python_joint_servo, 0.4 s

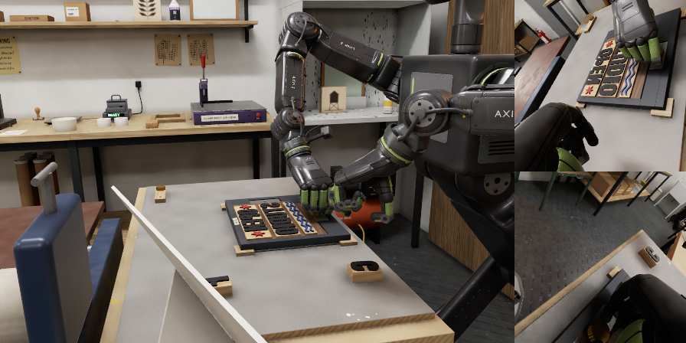R joints 119 13 -141 108 -6 23 91, 357 8 30, 0 0 -100, -30 95 0, 10, tips 17 28 106, 18 63 107, 7 43 72, -10 40 64, -21 40 58. L joints 124 84 -125 134 88 -50 5, 358 241 106, 0 0 -100, -71 71 0, 21, tips 16 -22 107, 17 -71 108, 6 -44 74, -10 -40 66, -21 -39 59. Torso joints 382. Base. Camera 657 906 386, -17 -95 -26, -98 18 -2
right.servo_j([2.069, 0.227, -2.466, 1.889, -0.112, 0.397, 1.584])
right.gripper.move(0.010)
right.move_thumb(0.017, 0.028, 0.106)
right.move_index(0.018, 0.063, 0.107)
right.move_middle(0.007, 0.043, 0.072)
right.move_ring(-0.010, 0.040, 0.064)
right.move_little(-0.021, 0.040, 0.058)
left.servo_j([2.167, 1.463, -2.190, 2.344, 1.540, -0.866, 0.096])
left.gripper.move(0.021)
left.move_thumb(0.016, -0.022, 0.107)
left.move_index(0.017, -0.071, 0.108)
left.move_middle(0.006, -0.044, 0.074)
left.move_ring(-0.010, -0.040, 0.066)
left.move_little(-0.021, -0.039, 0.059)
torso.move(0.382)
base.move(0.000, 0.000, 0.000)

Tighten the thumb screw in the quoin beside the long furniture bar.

right.servo_j([2.142, 0.198, -2.479, 2.207, 0.385, -0.403, 1.849])
right.gripper.move(0.000)
right.move_thumb(0.018, 0.037, 0.103)
right.move_index(0.019, 0.055, 0.104)
right.move_middle(0.007, 0.044, 0.067)
right.move_ring(-0.010, 0.040, 0.059)
right.move_little(-0.021, 0.040, 0.054)
left.servo_j([2.163, 1.464, -2.194, 2.341, 1.537, -0.861, 0.091])
left.move_middle(0.006, -0.044, 0.073)
left.move_ring(-0.010, -0.040, 0.065)
torso.move(0.384)
base.move(0.000, 0.000, -0.001)
